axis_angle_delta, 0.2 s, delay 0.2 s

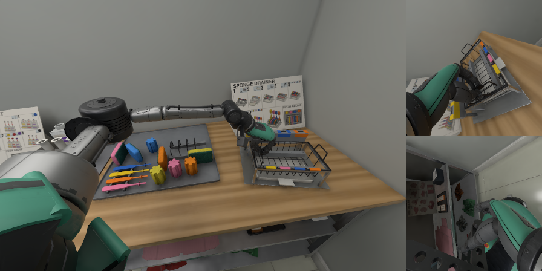R 73 -222 583, 55 83 -9, 57 -45 -69, 96, tips 15 -12 123, 21 106 124, 4 106 125, -13 107 122, -28 104 102. L 583 91 916, 23 2 -97, -46 88 -10, 5, tips 14 -39 124, 25 -58 127, 7 -61 125, -10 -42 56, -22 -42 51. Base. Head 32 28. Camera 147 48 1283, 67 47 -58, 52 -85 -8

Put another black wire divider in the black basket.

right position: 0.0 0.0 0.0; thumb: 0.0 0.0 0.0; index: 0.0 0.0 0.0; middle: 0.0 0.0 0.0; ring: 0.0 0.0 0.0; little: 0.0 0.0 0.0
left position: -0.1 0.0 2.4; rotation: -0.84 -0.43 -0.32 0.1; gripper: 0.6; thumb: 0.0 0.0 0.0; index: -0.1 -0.1 -0.1; middle: -0.1 0.0 0.0; ring: 0.0 0.0 0.0; little: 0.0 0.1 0.1
base: 0.0 0.0 0.0
head: -0.1 0.0
